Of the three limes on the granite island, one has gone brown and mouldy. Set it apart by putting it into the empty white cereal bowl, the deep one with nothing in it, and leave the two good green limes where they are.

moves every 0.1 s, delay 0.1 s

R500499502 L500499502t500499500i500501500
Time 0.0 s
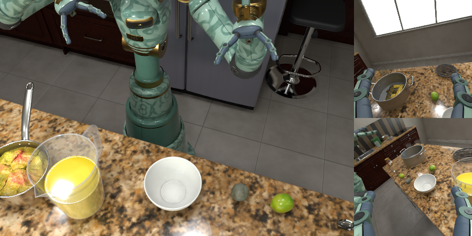C551 R447608401563534430422531445083t500451596i500549597e375632452 L530593357485514402406527519083t500550596i500451597e547646416

L500504501502500500500t500490500i500511500
L502512501504500499500t500492502i500505502
L504523501507499499500t500492502i500512503
L505533500511499499500t500498499i500503499
L507541499514499499500t500500498i500500498
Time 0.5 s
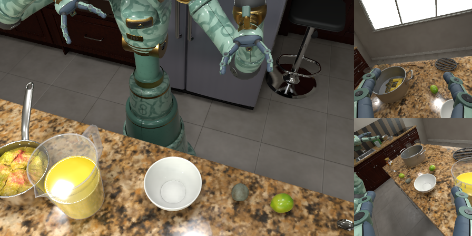C551 R447608401563535430422531445083t500451596i500549597e375632452 L532602357486525404406526521067t500540598i500462599e547650419

R499500501 L508546500515499498500t500500499i500498498
L509548500516498498500
L509549500516498498500t500495501i500508501
L509549500516499498500t500499500i500501500
L509549500516499498500t500495500i500507501
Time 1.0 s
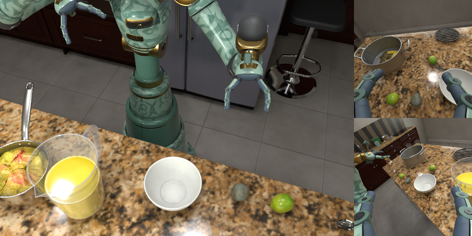C551 R447608401563535430422531445083t500451596i500549597e375632452 L537629356489552415406522526063t500538597i500463598e547659427

L509548500516498498500t500502499i500499499
L509549500517498498500t500497500i500506500
L508549499517499498500t500502499i500498499
L508549498516499498500
L507547497515499498500
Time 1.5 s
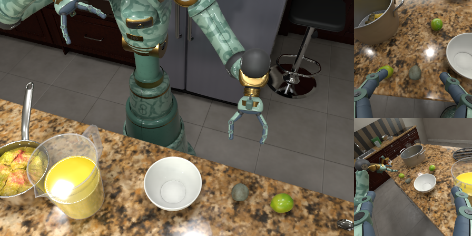C551 R447608401563535430422531445083t500451596i500549597e375632452 L541656355493575435406517529062t500538596i500465597e547663433

L506545496515498498500i500497500
L504540495513498499500
L502534495511499499500i500499500
L501526496508500499500
L500518497504500499500
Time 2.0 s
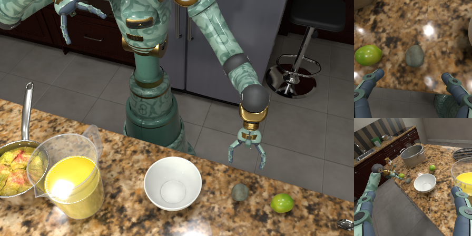C551 R447608401563535430422531445083t500451596i500549597e375632452 L544677352496588453406512531065t500538596i500462597e545663431

L500511498
hold
hold
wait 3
L499498502
L499498503
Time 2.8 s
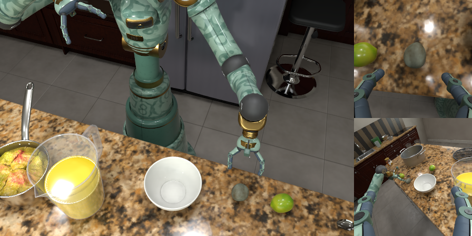C551 R447608401563535430422531445083t500451596i500549597e375632452 L544680351497589454406512531065t500538596i500462597e544664431

hold
hold
L500499500
L499505498
L499512494
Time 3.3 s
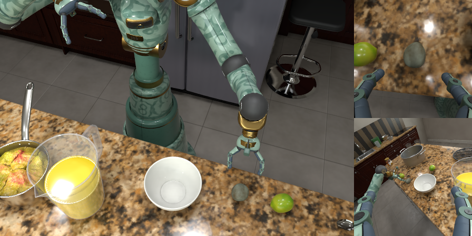C551 R447608401563535430422531445083t500451596i500549597e375632452 L544681351497589454406512531065t500538596i500462597e544664431

L499519491
L499523488
L499523488500499500500
L499521490
L499517493
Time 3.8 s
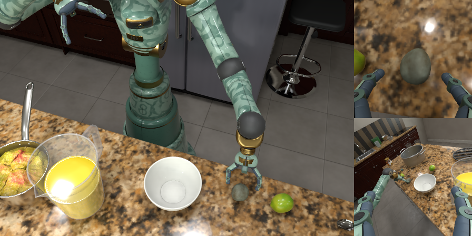C551 R447608401563535430422531445083t500450596i500549597e375632452 L543693345497589454405512530065t500538596i500462597e540664427

R500499502 L499511495
L499506498
hold
L500499501
hold
Lt500494501i500505500
Lt500488501i500511500
